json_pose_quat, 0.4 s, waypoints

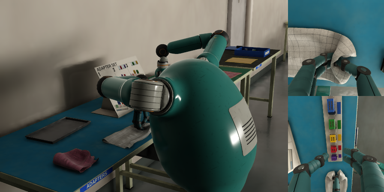R 365 -423 935, 0 0 -100, -100 -1 0, 36, tips 0 -27 145, 12 26 147, -12 26 147. L 371 -207 814, 0 4 -100, -6 -100 -4, 0, tips 0 6 141, 12 -9 144, -12 -9 144. Base. Camera -561 1276 1481, 50 -82 -28, -85 -52 -2
{"right": {"position": [0.365, -0.423, 0.935], "rotation": [0.001, -0.712, 0.702, 0.002], "gripper": 0.036, "thumb": [0.000, -0.027, 0.145], "index": [0.012, 0.026, 0.147], "middle": [-0.012, 0.026, 0.147]}, "left": {"position": [0.371, -0.207, 0.814], "rotation": [0.019, -0.999, 0.029, 0.000], "gripper": 0.000, "thumb": [0.000, 0.006, 0.141], "index": [0.012, -0.009, 0.144], "middle": [-0.012, -0.009, 0.144]}, "base": [0.000, 0.000, 0.000]}

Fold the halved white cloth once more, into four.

{"right": {"index": [0.012, 0.027, 0.146]}, "left": {"position": [0.372, -0.205, 0.825], "rotation": [0.020, -0.999, 0.029, 0.001], "thumb": [0.000, -0.008, 0.134], "index": [0.012, 0.004, 0.139], "middle": [-0.012, 0.003, 0.139]}}
